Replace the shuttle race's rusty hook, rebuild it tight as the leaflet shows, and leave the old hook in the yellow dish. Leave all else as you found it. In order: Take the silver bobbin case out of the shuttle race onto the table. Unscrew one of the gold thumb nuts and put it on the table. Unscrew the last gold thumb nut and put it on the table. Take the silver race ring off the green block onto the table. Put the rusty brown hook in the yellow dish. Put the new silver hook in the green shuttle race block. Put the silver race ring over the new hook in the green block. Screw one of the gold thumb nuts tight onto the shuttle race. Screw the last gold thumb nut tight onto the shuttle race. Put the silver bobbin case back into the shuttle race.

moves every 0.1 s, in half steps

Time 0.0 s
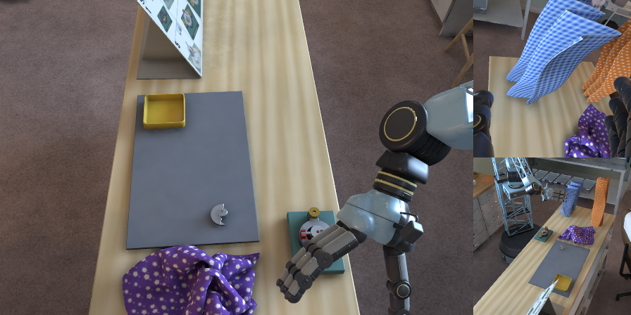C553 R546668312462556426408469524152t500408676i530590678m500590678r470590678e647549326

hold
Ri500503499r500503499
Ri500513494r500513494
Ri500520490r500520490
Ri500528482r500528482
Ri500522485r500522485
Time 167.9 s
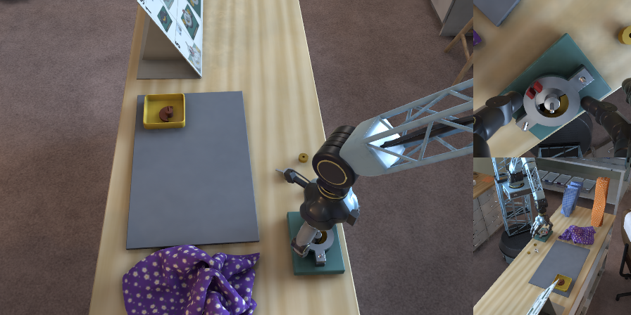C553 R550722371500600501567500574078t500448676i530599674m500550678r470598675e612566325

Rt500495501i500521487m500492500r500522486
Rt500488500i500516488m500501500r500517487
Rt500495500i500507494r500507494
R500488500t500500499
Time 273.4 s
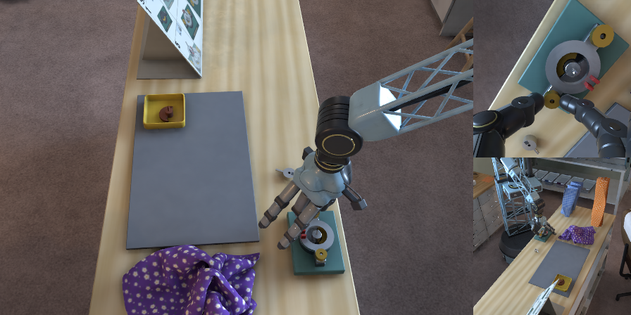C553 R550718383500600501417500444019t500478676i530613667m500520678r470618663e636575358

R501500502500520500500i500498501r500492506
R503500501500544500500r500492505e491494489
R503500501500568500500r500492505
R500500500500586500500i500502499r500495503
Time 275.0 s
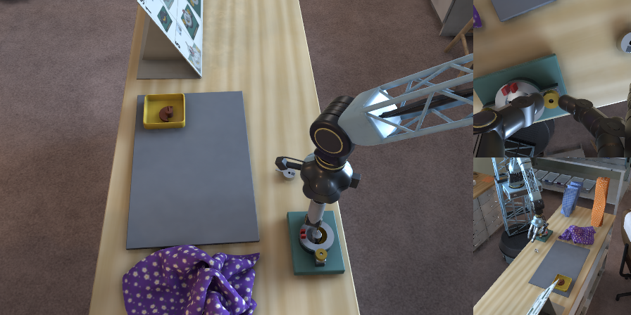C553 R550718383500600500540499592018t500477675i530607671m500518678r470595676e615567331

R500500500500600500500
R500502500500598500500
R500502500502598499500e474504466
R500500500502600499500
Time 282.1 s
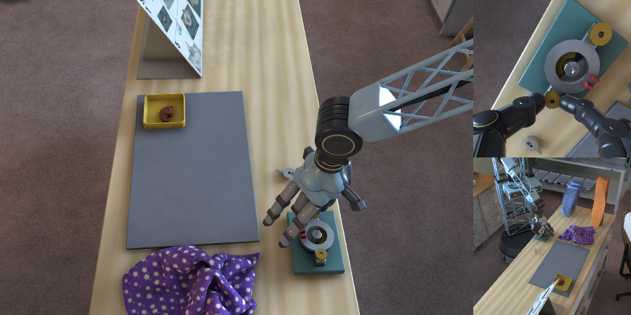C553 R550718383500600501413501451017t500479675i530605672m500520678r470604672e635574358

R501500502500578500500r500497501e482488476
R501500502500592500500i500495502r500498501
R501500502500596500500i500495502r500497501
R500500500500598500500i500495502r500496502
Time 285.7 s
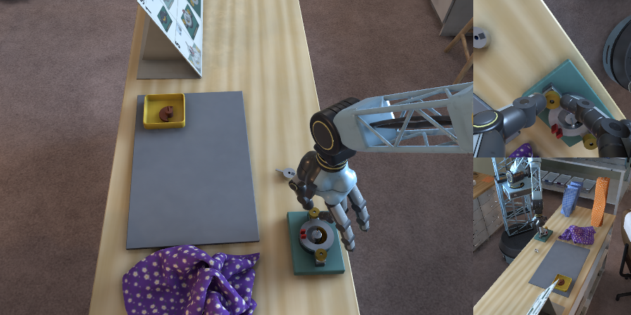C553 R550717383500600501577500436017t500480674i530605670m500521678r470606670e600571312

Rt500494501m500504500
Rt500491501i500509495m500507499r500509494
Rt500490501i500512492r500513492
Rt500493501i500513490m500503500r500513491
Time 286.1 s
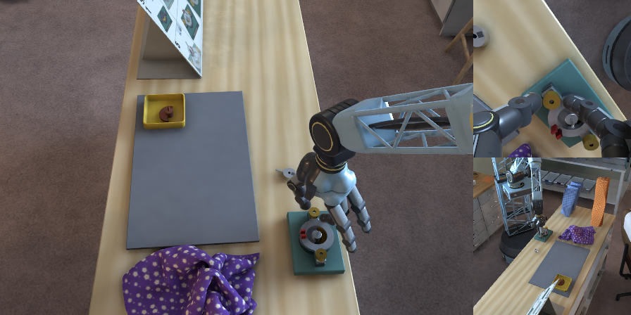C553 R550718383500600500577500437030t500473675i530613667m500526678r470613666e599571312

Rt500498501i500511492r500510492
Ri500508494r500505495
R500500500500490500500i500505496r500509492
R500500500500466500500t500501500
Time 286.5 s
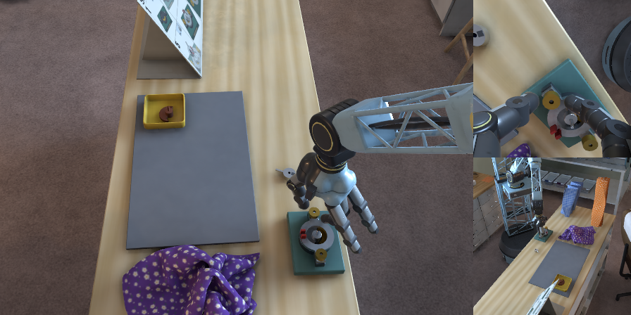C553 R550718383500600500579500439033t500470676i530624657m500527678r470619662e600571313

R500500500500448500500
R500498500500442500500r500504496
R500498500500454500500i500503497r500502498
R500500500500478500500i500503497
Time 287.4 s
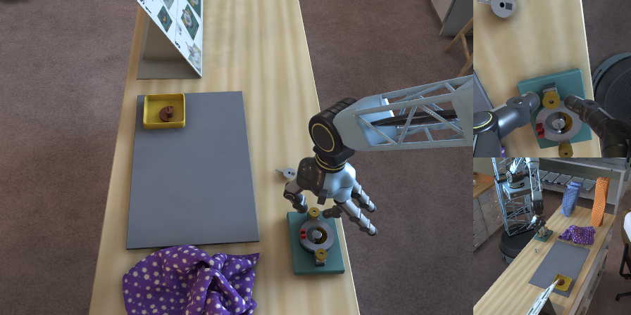C553 R550718383500600500597500475031t500472676i530618663m500526678r470623659e603569316

Rt500505500m500495500
Rt500505500m500495500
Rt500505500m500495500
Rt500501500m500495500
Rt500501499m500498499
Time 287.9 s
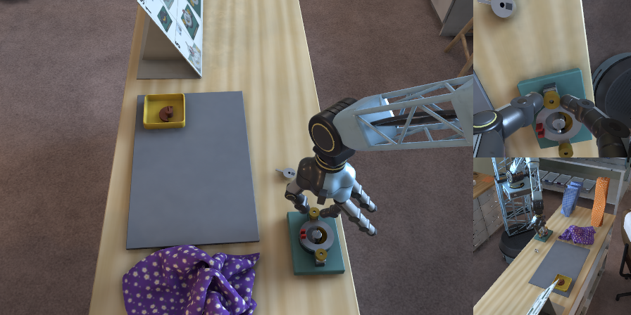C553 R550718383500600500597500475021t500476676i530619662m500521679r470622659e603569316

Rt500505498i500504496m500493497r500501499
Rt500509497i500500499m500488495r500497503
Rt500511497i500496503m500485495r500493506
Rt500508498i500494504m500488496r500491507
Rt500505499i500495503m500493498r500491507
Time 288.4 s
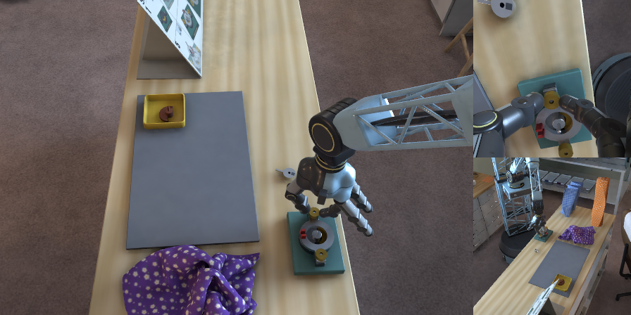C553 R550718383500600500597500475019t500477676i530610669m500519678r470615666e603569316

R500500500500510500500i500499501m500494498r500494504
R500500500500534500500t500504499i500503498
R500500500500552500500i500506496m500494498r500499500
R499502498500558500500t500505498m500493497
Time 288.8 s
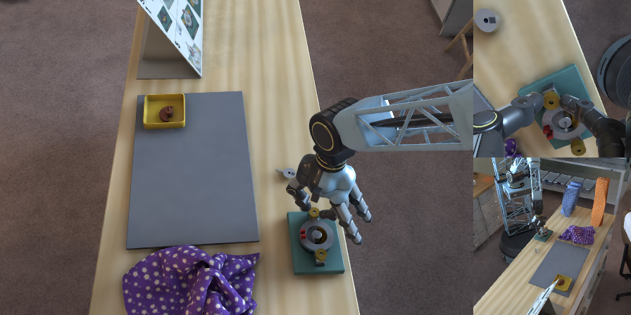C553 R550718383500600500586500450019t500477676i530609669m500520678r470606672e601570314

R499502498500546500500t500506498i500502498m500491497r500505497e489504488
R499500498500524500500t500506498i500499500m500490497r500504497
Rt500507498m500489496r500503498
Ri500501499
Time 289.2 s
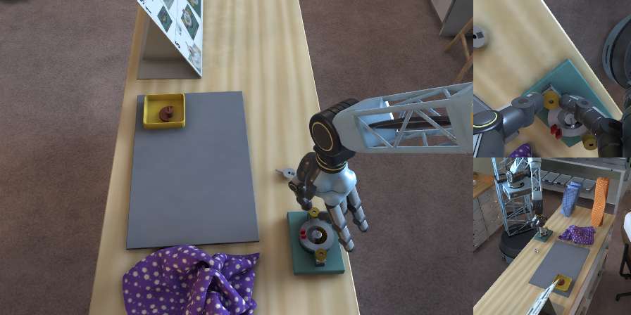C553 R550718383500600500577500436018t500478676i530604673m500519678r470605672e599571312

Rt500508497m500488495
Rt500504499i500503498m500493498r500502499
Rt500501500i500502499m500499500r500501500
Rt500499500m500501500
Rt500499500i500502499m500501500
Rt500499500m500501500
Rt500498500m500501500
Rt500495500i500503498m500505500r500503498
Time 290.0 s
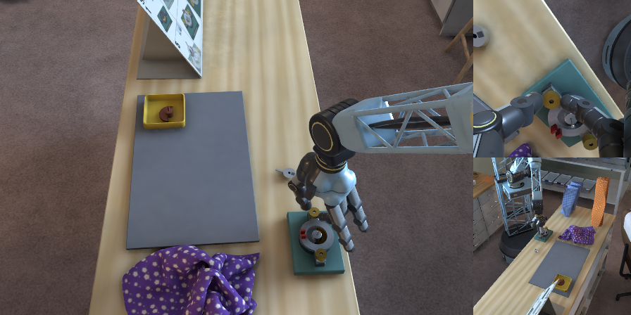C553 R550718383500600500577500437022t500476676i530604673m500521678r470605672e599571312

Rt500491500i500510493m500508500r500509494
Rt500494500i500513491m500507500r500514490
Ri500509493m500504500r500511492
Ri500508493
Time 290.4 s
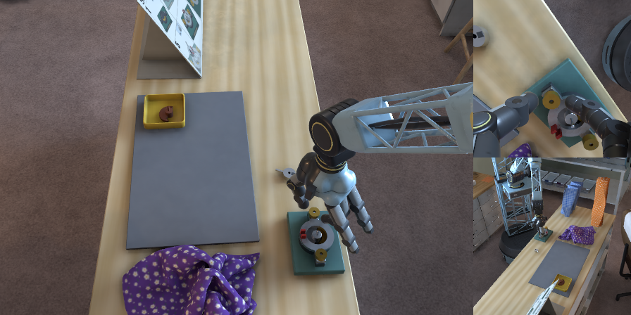C553 R550718383500600500577500436036t500469676i530615665m500528678r470615665e599571312

Rr500505496
Rr500505496
Rr500505496
R500490500r500505495
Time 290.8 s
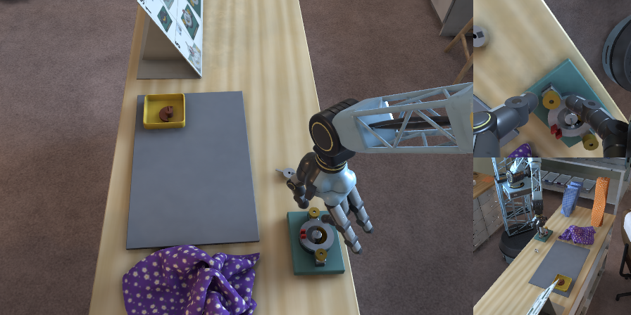C553 R550718383500600500577500436036t500469676i530614666m500528678r470620661e599571312

R500468500r500504496
R502450492500486500500r500504496
R503444473500458500500
R503456452500430500500
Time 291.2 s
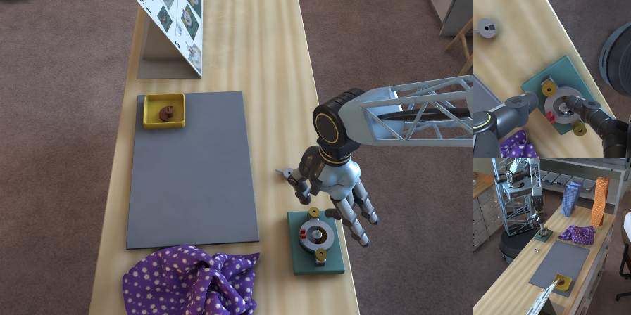C553 R551709380500600500586500448036t500469676i530614666m500528678r470620661e605565310

R502482435500410500500
R503502427500398500500
R503510427500392500500
R503512432500402500500
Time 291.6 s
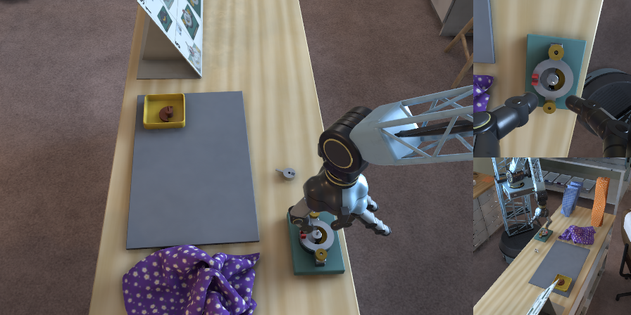C553 R551707368500600501599500510036t500469676i530614666m500528678r470621661e613558308

R503522448499428498500
R500526468499454498500r500505496
R499516487500480500500
hold
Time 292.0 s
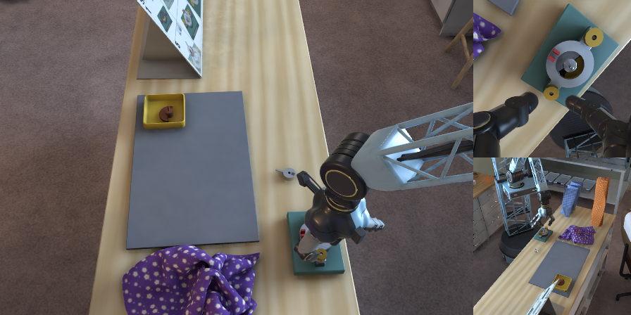C553 R551712358500600501583499556036t500469676i530614666m500528678r470624658e614558309

Rr500501499
hold
R500504500
R502514499
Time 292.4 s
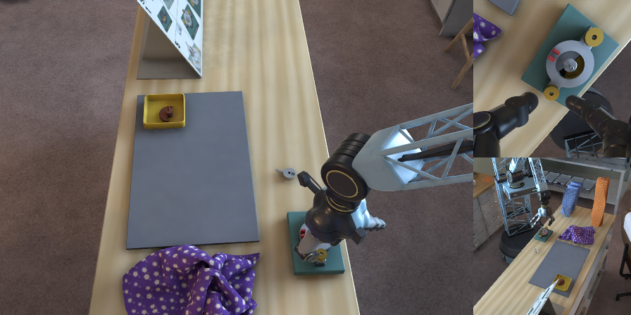C553 R551712358500600501583499556036t500469676i530614666m500528678r470625657e614558309

R501524502
R501524502
R500520500
R500516500e496508514
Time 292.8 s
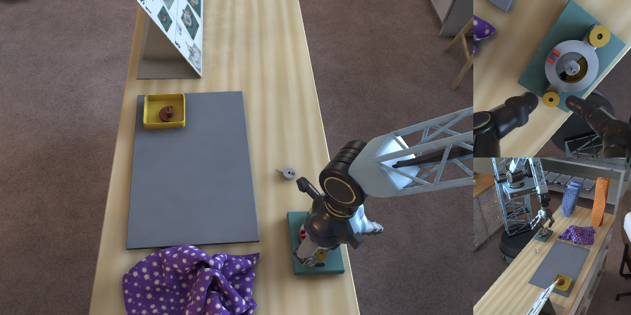C553 R551717358500600501583499556036t500469676i530614666m500528678r470625657e611560310

R500510500e500506512
Re500502504
hold
R500500500
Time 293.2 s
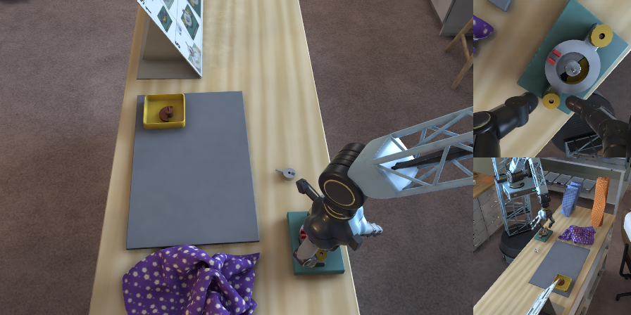C553 R551718358500600501583499556036t500469676i530614666m500528678r470625657e611561312

hold
Rt500503500i500511491m500497500
Rt500505500m500495500
Rt500505500i500509492
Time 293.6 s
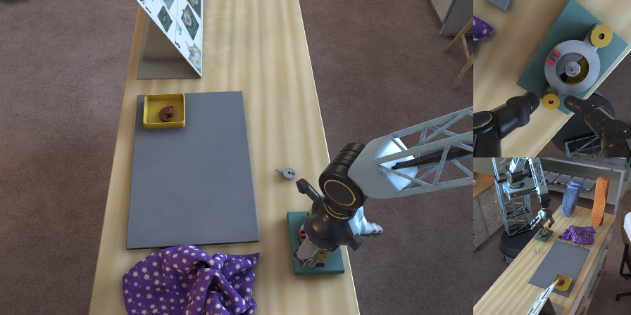C553 R551718358500600501583499556030t500472676i530622659m500525678r470625657e611561312

Rt500505500m500495500
Rt500505500m500495500
Rt500505500m500495500
Rt500501500m500495500
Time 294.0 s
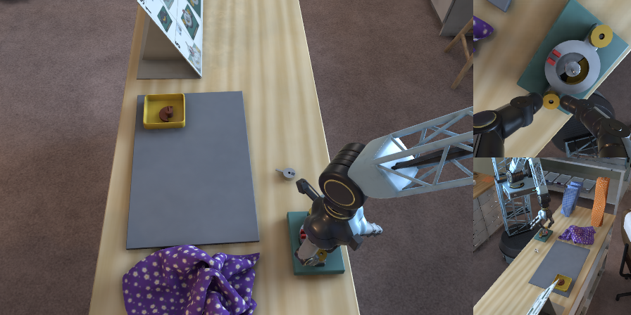C553 R551718358500600501583499556021t500476676i530624657m500520678r470625657e611561312

Rt500499500m500495500
Rt500505499i500499501m500494498r500499501
Rt500512496i500494505m500486494r500495504
Rt500518494i500493506m500479490r500493506
Ri500492506m500478490r500493506
R500498500500504500500t500517494i500492506m500478490r500492506
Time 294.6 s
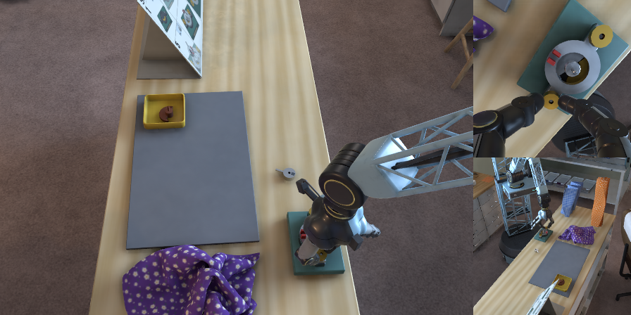C553 R551718358500600501583500556017t500477676i530618662m500518678r470619662e612561312

R500500500500516500500t500516494i500492506r500492506
R500500500500532500500i500492505r500492506
R500500500500550500500i500492505m500477490r500492505
R500500500500560500500i500492505r500492505
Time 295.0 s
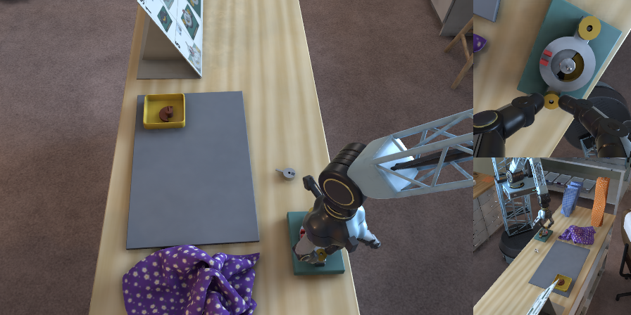C553 R551718358500600501594500535018t500477676i530608669m500518678r470610669e610561309

R500500500500564500500i500492505
R500500500499564498500i500492505r500493504
R502500499499564498500i500492504
R500502496500558500500
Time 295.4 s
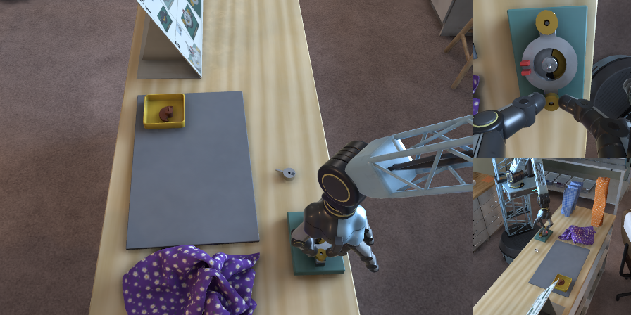C553 R551718359500600500600500494016t500479675i530601674m500519678r470603673e607562304

R501502493500546500500t500514495i500496502r500497501
R501504497500532500500
Ri500498501r500498501
Rr500496501
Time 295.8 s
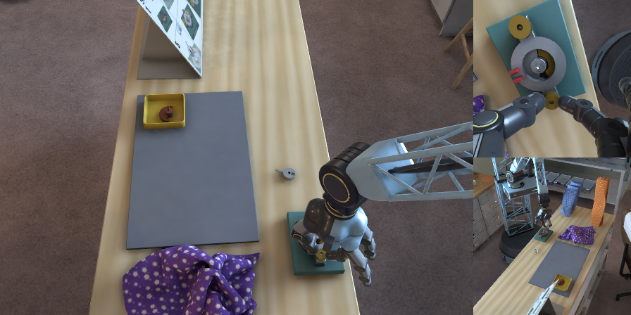C553 R551717358500600501593501464015t500479675i530596676m500518677r470598675e605563301

R499504498499500498500t500512496m500480492
Rt500508497i500502499m500485495r500499500
Rt500505498i500507497m500491497r500506497
Rt500502500i500504498m500495499r500504498
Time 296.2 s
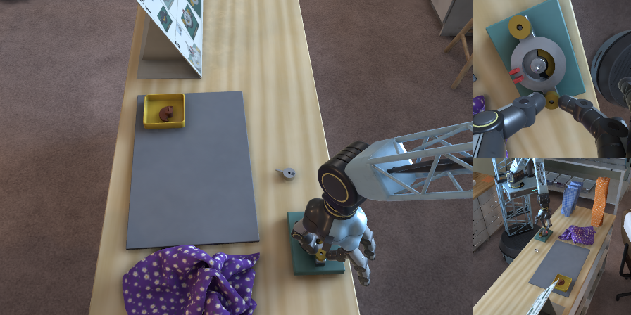C553 R551717358500600500593500464016t500479675i530597676m500518678r470596675e605563301

Rt500501500i500499501m500499500r500499500
Rt500501500i500495502m500499500r500496502
Rt500500499m500500499
Rt500499499m500500499
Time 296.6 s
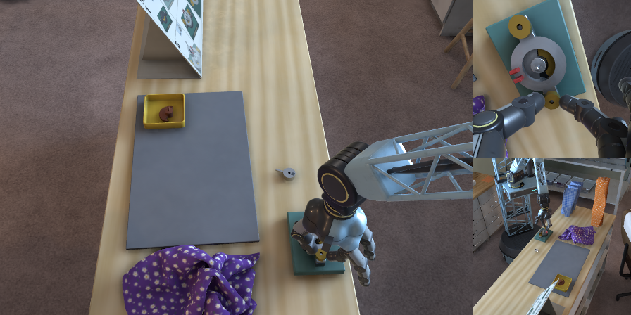C553 R551717358500600500593500464019t500478676i530595676m500520678r470596675e605563301

Rt500499500
Rt500496500m500503500
Rt500491500i500514493m500509500r500513493
Rt500486500i500520489m500514500r500517491
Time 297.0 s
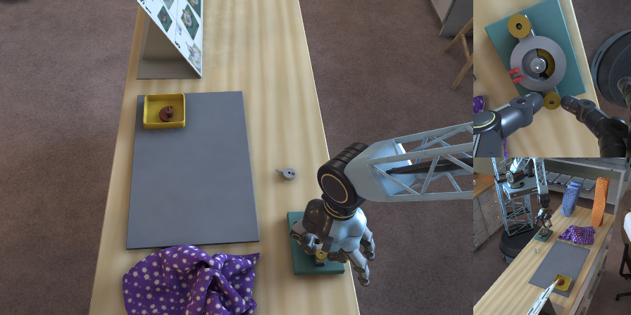C553 R551718358500600500593500464022t500476675i530594676m500521678r470595676e604563301

Rt500490500i500520488m500510500r500517490
Rt500495501i500515489m500504501r500515490
Rt500500501i500512490r500513490
Ri500509493r500510492
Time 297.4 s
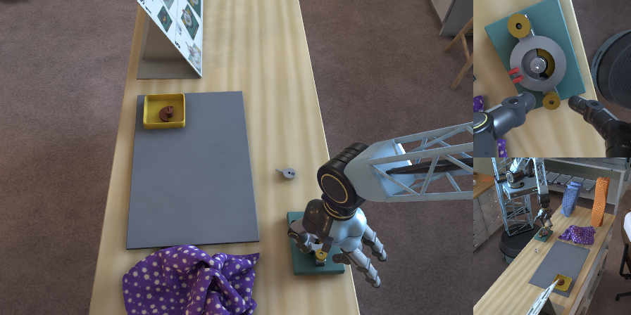C553 R551718358500600500593500464043t500465676i530618662m500532678r470617663e604563301

Rt500501500i500506495r500507494
R500492500r500504497
R500470500
R500448504500496500500i500503497
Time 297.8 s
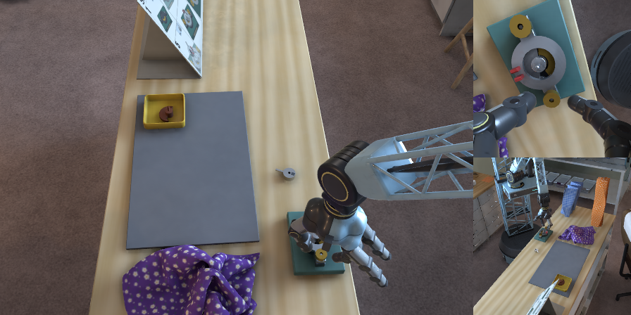C553 R551717358500600500593500464042t500466676i530622660m500531678r470625657e606562300

R497434515500490500500
R494444538500476500500
R487478574500452500500
R481512600500436500500
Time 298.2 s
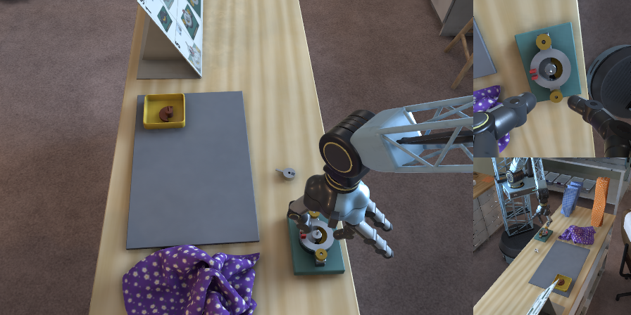C553 R550704366500600501599500484042t500466676i530622659m500531678r470625657e610559303

R477534614500432500500
R476540617500438500500
R477544618500450500500e478560600
R477546618501462502500
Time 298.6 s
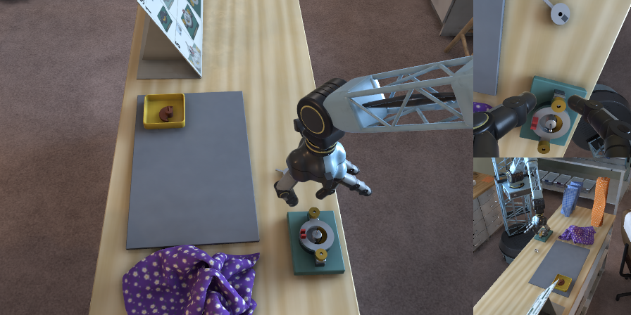C553 R546711388501600500597499526042t500466676i530622659m500531678r470625657e604571324

R478544616501476502500
R477540605502484503500
R481532584502490503500
R490522559501494502500
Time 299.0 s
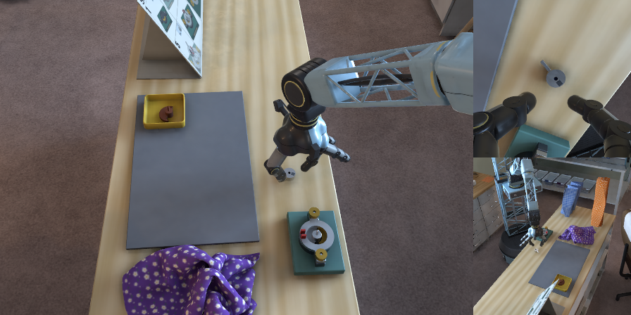C553 R541720412501600500590499543042t500466676i530622659m500531678r470625657e600586340

R494510526
R497504506
hold
hold
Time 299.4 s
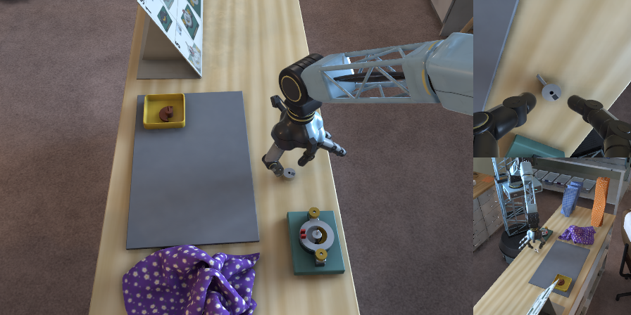C553 R540722418501600500590499545042t500466676i530622659m500531678r470625657e600588343

R500512500
R500524500
R501528502
R501524502
